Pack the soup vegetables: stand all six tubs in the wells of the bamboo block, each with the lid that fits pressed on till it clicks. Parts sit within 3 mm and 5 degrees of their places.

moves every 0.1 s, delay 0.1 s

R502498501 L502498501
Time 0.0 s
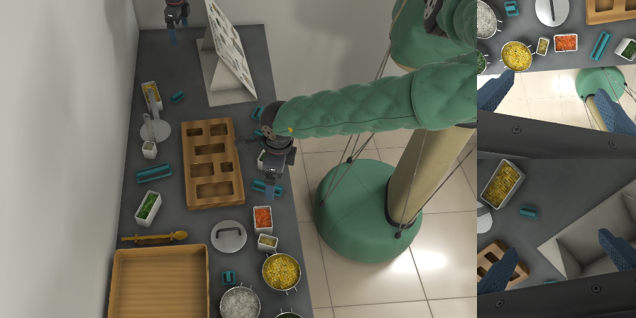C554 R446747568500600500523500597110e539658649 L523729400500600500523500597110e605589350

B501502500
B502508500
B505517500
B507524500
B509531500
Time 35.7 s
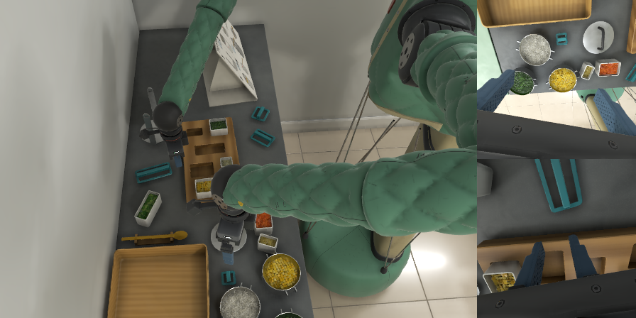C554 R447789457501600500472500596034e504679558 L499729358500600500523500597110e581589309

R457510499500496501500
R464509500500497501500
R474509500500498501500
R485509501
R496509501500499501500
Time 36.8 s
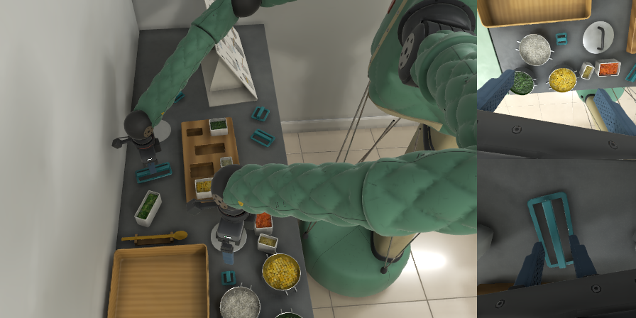C554 R426798456500600500466500594034e505690541 L499729358500600500523500597110e581589309

R502514500
R502512501
R502505501
hold
hold
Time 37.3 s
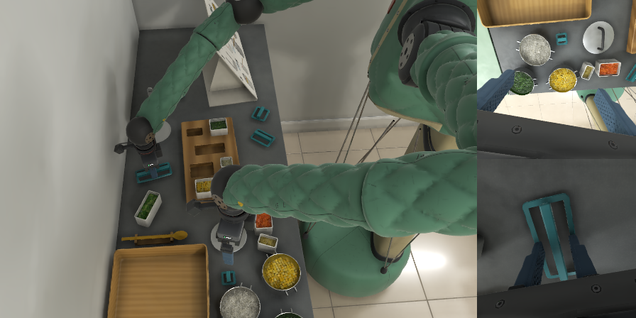C554 R426805456501600500466500594034e507694539 L499729358500600500523500597110e581589309

R501498501500501501466
hold
R502498500500500500500
hold
R502496501
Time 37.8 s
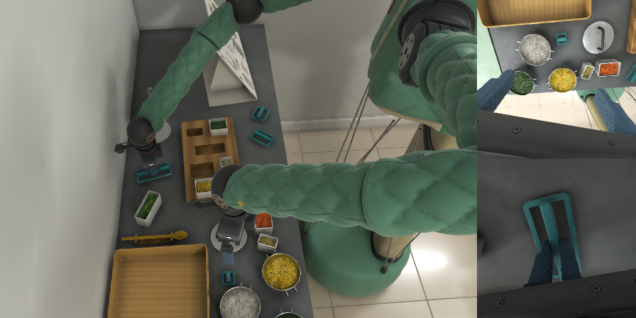C554 R426805456500600500467500594011e507694539 L499729358500600500523500597110e581589309

R502488501
R505477500
R513467496500501500500
R523462492499503500500
R534467488499504500500e494479508
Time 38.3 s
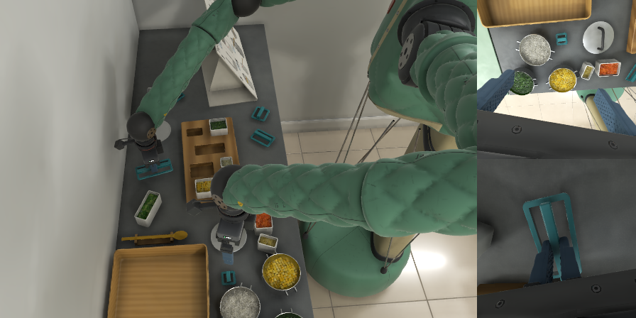C554 R429797455500600500467500594011e505688543 L499729358500600500523500597110e581589309

R543474485500504500500
R548482482500504499500
R549489481500505499500
R551494481500506499500
R551495481500506500500
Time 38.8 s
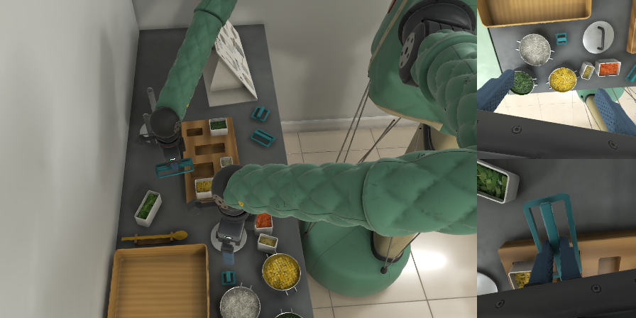C554 R450785447500600500475500597011e503677551 L499729358500600500523500597110e581589308

R550496482500505500500
R548497483500505499500
R542499485500504499500
R533500489500503500500
R521504493
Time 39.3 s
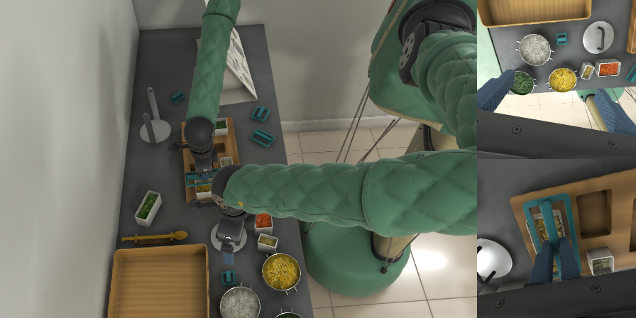C554 R475784437500600500484500599011e502676550 L499729358500600500523500597110e581589309

R509507497500501500500
R504505499
hold
hold
hold
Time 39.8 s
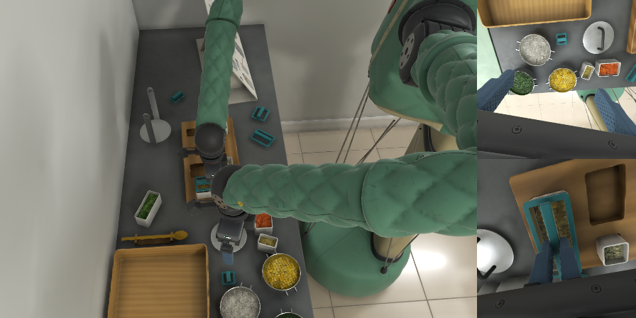C554 R480787435500600500486500599011e502678548 L499729358500600500523500597110e581589308

R501499502
R500501502
R499503502
R500504501
R501504501
R502504501
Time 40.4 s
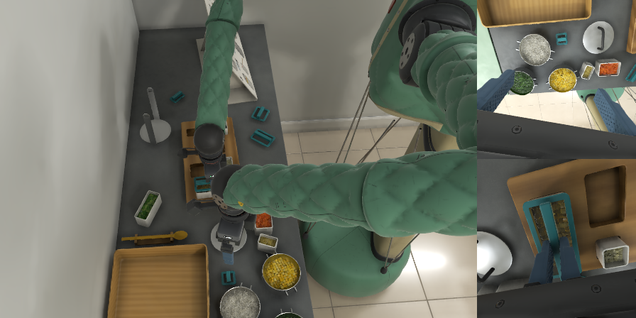C554 R480788435500600500486500599011e503679548 L499729358500600500523500597110e581589308

R502504501
R501505501
R501505501
R501507501
R501509501
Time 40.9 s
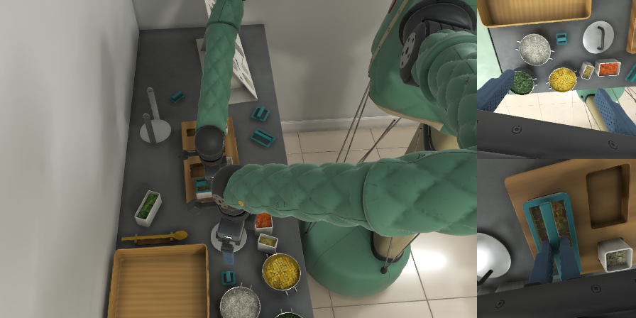C554 R480790435500600500486500599011e503680547 L499729358500600500523500597110e581589308

R501511501
R500499501
hold
hold
hold
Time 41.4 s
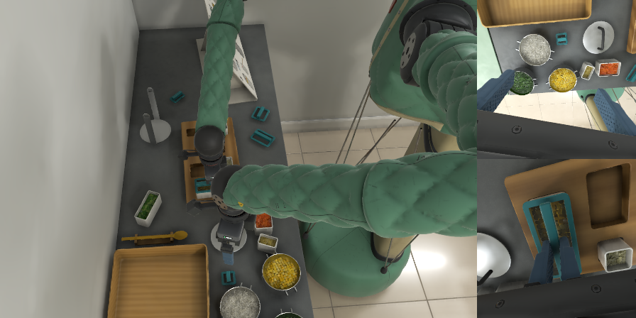C554 R480790435500600500486500599011e503680547 L499729358500600500523500597110e580590308

hold
hold
R502498501
hold
hold
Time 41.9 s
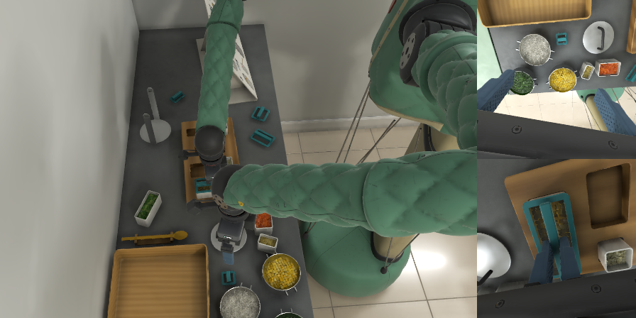C554 R480790435500600500486500599011e503680548 L499729358500600500523500597110e581589308

R501498501
R501498501500500500519
hold
hold
hold
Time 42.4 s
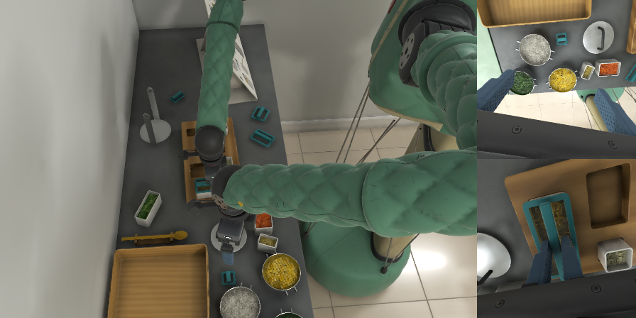C554 R480790435500600500486500599025e503680548 L499729358500600500523500597110e581589308

R502497501
R502490503500499500500
R504483508500497500500
R509481522500493500500
R516484535500489500504
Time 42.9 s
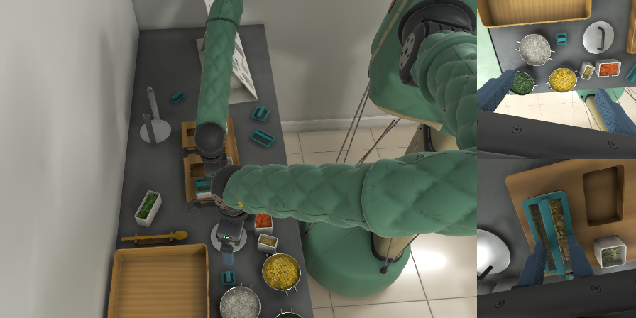C554 R481787437500600500484500599030e503677550 L499729358500600500523500597110e581589308

R520491545500486500500
R523497549500485500500
R523502551500484500500
R523505549500484500500
R523506548500484499500
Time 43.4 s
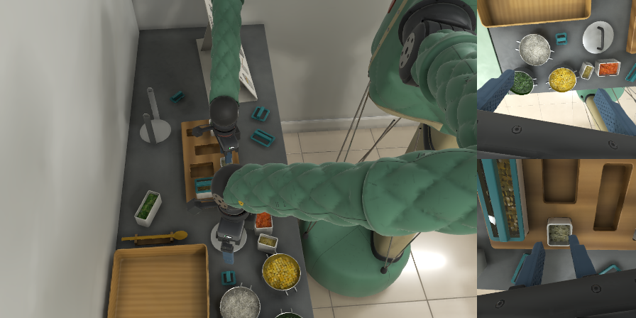C554 R491783459499600500460500592034e504670571 L499728358500600500523500597110e581589308

R523507549500484499500
R523507549500484500500
R523507551501484500500e510491532
R523507550501484500500e511490532
R523507550500484500500e513491533
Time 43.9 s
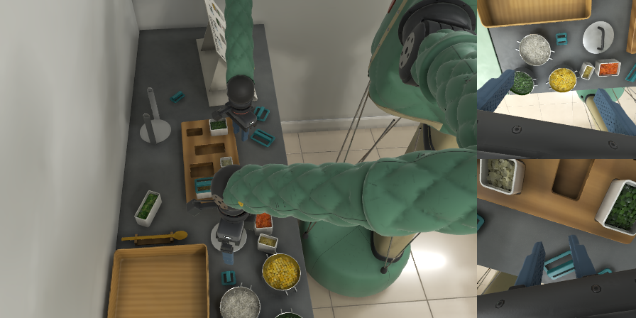C554 R502787485500600500435500576034e510666592 L499729358500600500523500597110e581589308

R524507550500484500500
R523507549501484500500
R522507549501484499500
R521508546500485499500
R519508540500488500500
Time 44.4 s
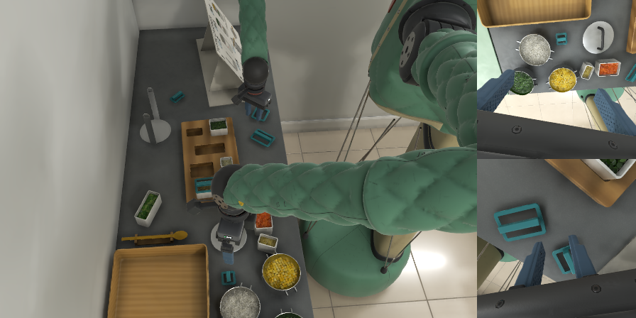C554 R514792511500600500415500553034e518660611 L499729358500600500523500597110e581589308

R515507531500490500500
R509508520500494500500
R505509508
R502506502501499500500
R501502501
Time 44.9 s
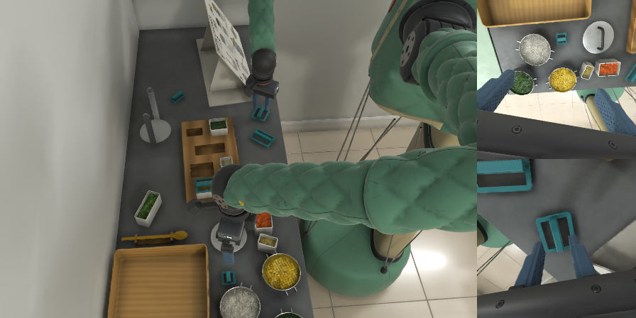C554 R520797525500600499408500540034e524660621 L499729358500600500523500597110e581589308

R501499501500500500500
hold
hold
hold
R500507500
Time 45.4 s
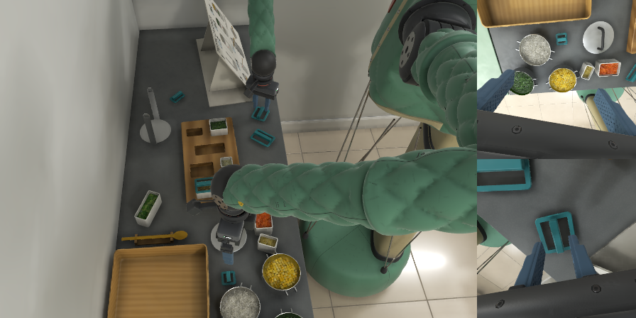C554 R520797525500600500408500539034e524660621 L499729358500600500523500597110e581589308

R500515500
R501517500
R501513500
R501507501
hold
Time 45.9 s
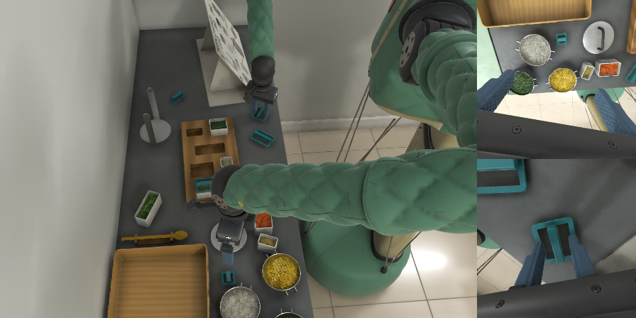C554 R520804525500600500408500539034e523665619 L499729358500600500523500597110e581589308

hold
R502499500500500500466
hold
hold
hold
